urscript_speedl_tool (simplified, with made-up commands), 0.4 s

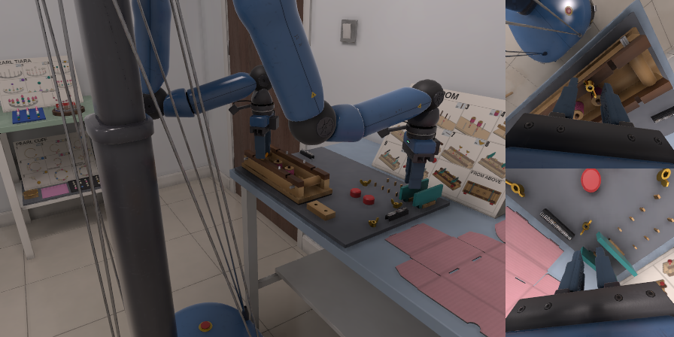R 405 428 904, 0 100 0, 7 0 100, 22. L 22 414 1108, 0 100 1, 35 -1 94, 38. Base. Camera 515, -1 39 92, 100 2 0

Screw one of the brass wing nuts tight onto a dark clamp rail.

right: speedl(in_tool([0.000, 0.000, 0.000, 0.00, 0.00, 0.00]), a=5)
right: rq_move(196)
left: speedl(in_tool([0.000, 0.000, -0.001, 0.01, -0.01, -2.07]), a=5)
left: rq_move(151)
set_base([0.000, 0.000, 0.000])
